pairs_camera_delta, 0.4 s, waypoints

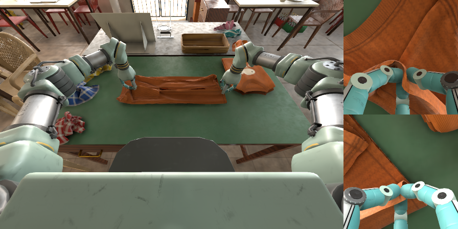R 326 -146 714, 0 53 85, 43 77 -48, 1, tips 0 -9 143, 7 4 143, -7 4 143. L -247 -167 718, 0 53 85, 21 -83 51, 3, tips 0 15 143, 7 1 142, -7 -1 142. Base. Head 0 58. Camera 1372, 0 -52 -85

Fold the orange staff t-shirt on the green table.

R: position x=+0 y=+2 z=+0 rotation rx=-0.5 ry=+0.0 rz=+0.0 grip=+24 thumb thumb_x=+0 thumb_y=+22 thumb_z=-15 index index_x=-28 index_y=-16 index_z=-26 middle middle_x=+28 middle_y=-16 middle_z=-25 | L: position x=+0 y=+2 z=+1 rotation rx=-0.4 ry=-0.3 rz=-0.4 grip=+20 thumb thumb_x=+0 thumb_y=-22 thumb_z=-13 index index_x=-30 index_y=+12 index_z=-25 middle middle_x=+29 middle_y=+14 middle_z=-25 | base forward=+0 left=+0 turn_left=+0.0 | head pan=-0.2 tilt=-0.1
